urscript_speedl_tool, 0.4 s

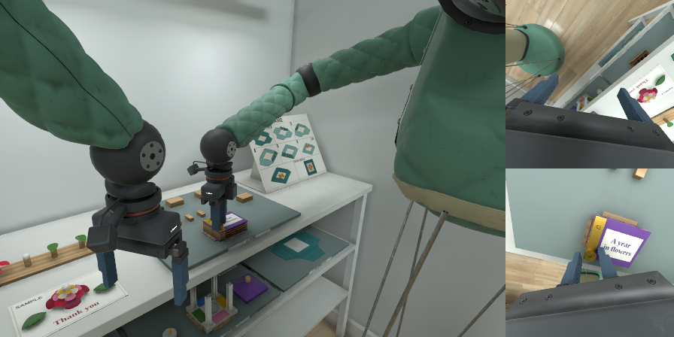R -79 379 694, 0 100 1, 30 -1 95, 31. L -154 306 360, 0 100 1, -96 0 27, 110. Base. Camera 442, 1 31 95, 100 -3 0

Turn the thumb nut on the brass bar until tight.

speedl(in_tool([0.001, 0.001, 0.000, 0.00, 0.00, -0.01]), a=5) # right
rq_move(233) # right
speedl(in_tool([0.000, 0.000, 0.000, 0.00, 0.00, 0.00]), a=5) # left
rq_move(0) # left
set_base([0.000, 0.000, 0.000])
